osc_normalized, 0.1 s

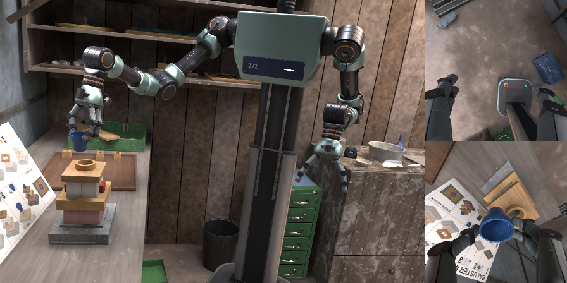R 625 -433 1082, 29 -3 -96, 11 99 0, 51, tips 0 -34 145, 12 34 147, -12 34 146. L 271 250 976, 30 0 -95, 0 -100 0, 126, tips 0 75 145, 12 -74 147, -12 -74 147. Base. Camera 1428 316 1377, -90 -36 -26, -39 91 10

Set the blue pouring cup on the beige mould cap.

[0.066, 0.093, -0.003, 0.000, 0.001, 0.055, 0.43, 0.000, 0.000, 0.000, 0.000, 0.000, 0.000, 0.000, 0.000, 0.000, 0.000, 0.000, 0.000, 0.000, 0.000, 0.000, -1.00, 0.000, 0.000, 0.000, 0.000, 0.000, 0.000, 0.000, 0.000, 0.000, 0.000, 0.000, 0.000]
